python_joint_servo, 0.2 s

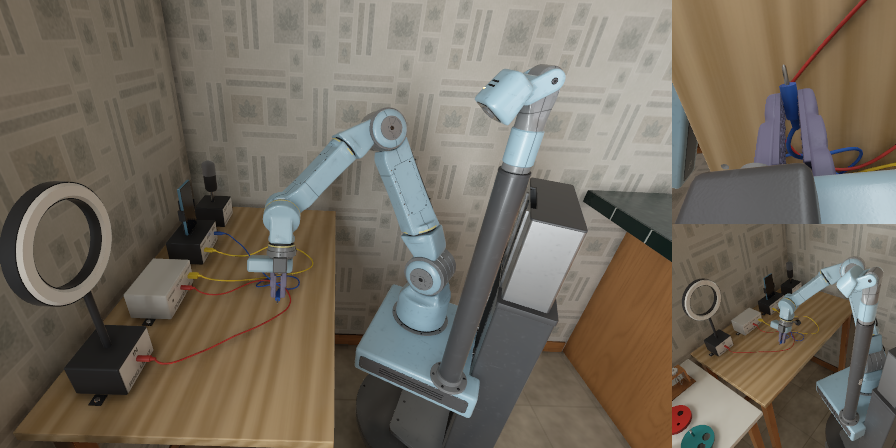R joints 11 24 58 117 -12 49 -90, 360 300 75, -17 34 -93, 86 51 3, 10. Torso joints 350. Base. Camera -25 825 631, 37 -79 -49, -89 -45 5
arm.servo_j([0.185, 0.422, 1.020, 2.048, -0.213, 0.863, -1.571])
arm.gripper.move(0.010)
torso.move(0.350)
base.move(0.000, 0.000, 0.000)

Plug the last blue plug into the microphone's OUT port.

arm.servo_j([0.259, 0.391, 0.979, 2.022, -0.196, 0.872, -1.545])
arm.gripper.move(0.000)
